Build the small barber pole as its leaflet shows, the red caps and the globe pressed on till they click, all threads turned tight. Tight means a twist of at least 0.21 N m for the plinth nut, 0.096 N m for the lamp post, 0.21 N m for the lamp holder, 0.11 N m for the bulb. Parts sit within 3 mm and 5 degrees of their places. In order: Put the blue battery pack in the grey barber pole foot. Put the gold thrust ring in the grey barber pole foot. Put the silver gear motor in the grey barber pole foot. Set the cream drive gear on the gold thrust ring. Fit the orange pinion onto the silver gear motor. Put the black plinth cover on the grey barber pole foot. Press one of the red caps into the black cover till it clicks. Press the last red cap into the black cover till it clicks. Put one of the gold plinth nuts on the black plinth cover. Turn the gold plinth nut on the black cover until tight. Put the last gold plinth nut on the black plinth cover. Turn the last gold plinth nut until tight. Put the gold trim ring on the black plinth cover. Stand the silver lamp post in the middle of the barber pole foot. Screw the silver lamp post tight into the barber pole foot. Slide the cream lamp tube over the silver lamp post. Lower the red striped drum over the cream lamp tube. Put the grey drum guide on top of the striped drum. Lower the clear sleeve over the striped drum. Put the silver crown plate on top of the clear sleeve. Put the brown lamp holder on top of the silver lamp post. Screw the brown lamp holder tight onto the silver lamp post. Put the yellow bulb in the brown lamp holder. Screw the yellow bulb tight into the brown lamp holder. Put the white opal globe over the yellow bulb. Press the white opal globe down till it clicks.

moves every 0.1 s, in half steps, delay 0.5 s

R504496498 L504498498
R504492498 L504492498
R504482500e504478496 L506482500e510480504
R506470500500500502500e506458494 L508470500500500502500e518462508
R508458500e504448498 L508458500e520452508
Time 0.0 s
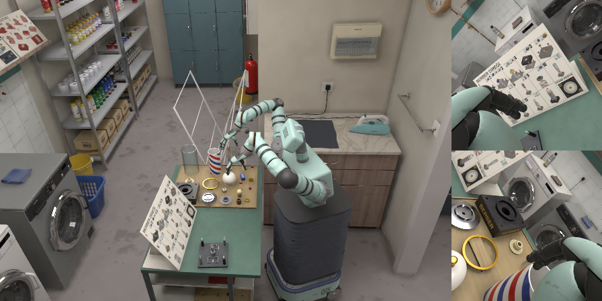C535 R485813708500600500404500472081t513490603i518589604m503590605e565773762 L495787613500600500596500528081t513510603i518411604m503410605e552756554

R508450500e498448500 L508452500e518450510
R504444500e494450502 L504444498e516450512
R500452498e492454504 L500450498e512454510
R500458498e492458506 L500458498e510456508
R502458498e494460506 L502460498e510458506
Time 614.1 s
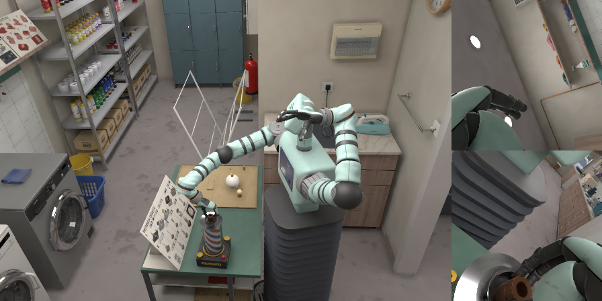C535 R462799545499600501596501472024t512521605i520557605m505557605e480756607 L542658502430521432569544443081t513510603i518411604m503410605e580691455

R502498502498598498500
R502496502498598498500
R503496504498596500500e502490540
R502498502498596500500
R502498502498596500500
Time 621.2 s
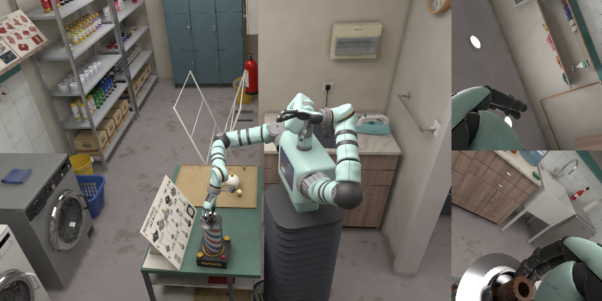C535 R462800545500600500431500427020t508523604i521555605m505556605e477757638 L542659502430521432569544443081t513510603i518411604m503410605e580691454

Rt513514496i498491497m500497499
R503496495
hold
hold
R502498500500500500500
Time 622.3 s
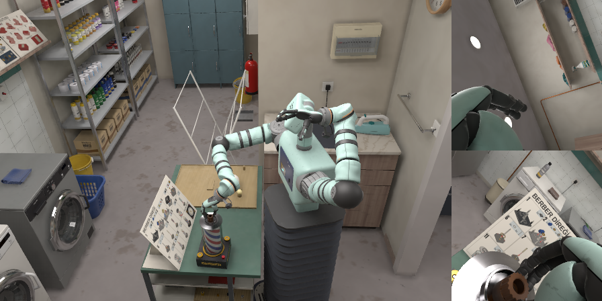C535 R462800546498600500400498507016t507525603i521556605m505552604e476749618 L541658503430521432569544443081t513510603i518411604m503410605e580691454

Rt500499500
Rt501498500i500502500m501502500
Rt502499500i500503500m501502500
Rt502498500i500503500m500503500
Rt503498500i500501500
Rm500502499
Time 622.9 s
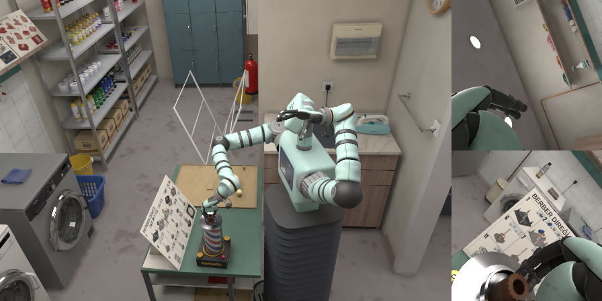C535 R462799546499600500400499508017t505524603i520556605m505552604e476749617 L542658503430521432569544443081t513510603i518411604m503410605e580691454

hold
Rt500501500
Rm500499500
R500496502500496500500
R500496502500474500500
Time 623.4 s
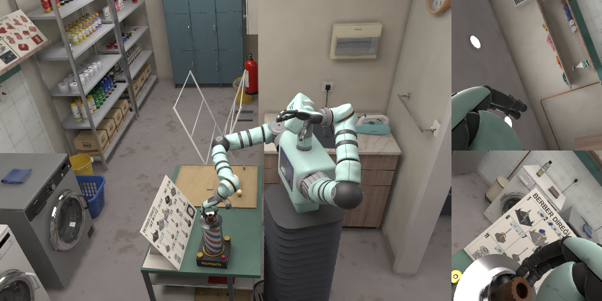C535 R462799545500600500400499508026t506520603i520560605m505557604e476749617 L542659502430521432569544443081t513510603i518411604m503410605e580691454

R502498502500450500500
R501498504498438500500
R501498506498438500500
R501496504498458500500
R500496502500484500500
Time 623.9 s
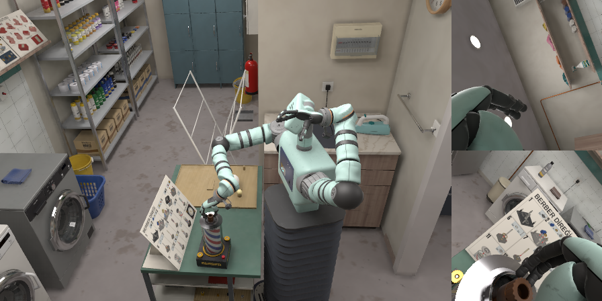C535 R462799544500600501400500504026t507520603i520559605m505557604e476749617 L542659502430521432569544443081t513510603i518411604m503410605e580691454

R502498502500496500500t500502500
hold
Rt505500501i500499500m500501502
Rt506499501i500495500m500498502
R502496502
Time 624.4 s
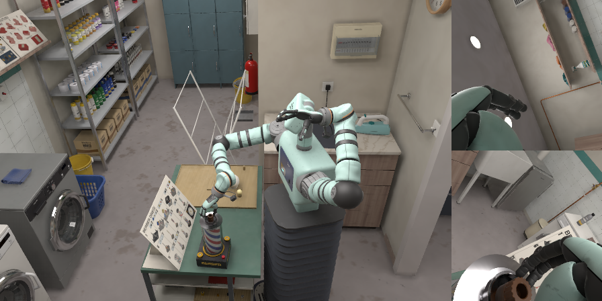C535 R461799545500600500409500459026t507520604i520559605m505557604e476755629 L541658502430521432569544443081t513510603i518411604m503410605e580691454

Ri500495500m500495500
Ri500495500m500499499
Rt500501500i500499500m500498499
R502496502t501513497i499496498m500494497
Rt503526492i498490496m499488495
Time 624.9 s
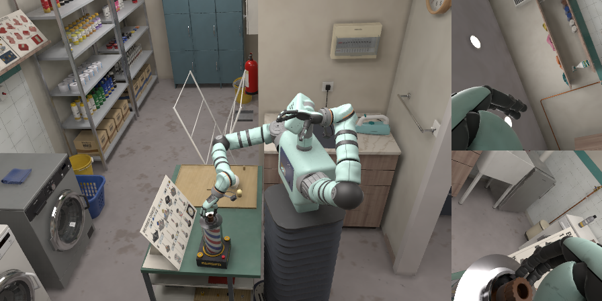C535 R462799545500600500409500458026t511519604i520557605m505557606e476755629 L542659502430521432569544443081t513510603i518411604m503410605e580691454

Rt503527491i498489496m499487495
hold
Ri498489496m500487495
hold
Rt502525491i498488496
hold
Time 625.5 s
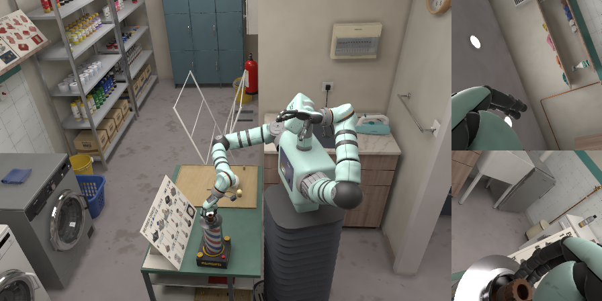C535 R462799544500600500409500458020t513521604i520553605m505555605e476755629 L541658502430521432569544443081t513510603i518411604m503410605e580691454

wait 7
R502494502500502500500
R502494502500506500500
R500496502500512500500
R500496502500516500500
R502494502500518500500i498490497
R502496502500520500500t504527490i498489496m499486494
R500496502500520500500
R500494502498518500500t506528489m499485493
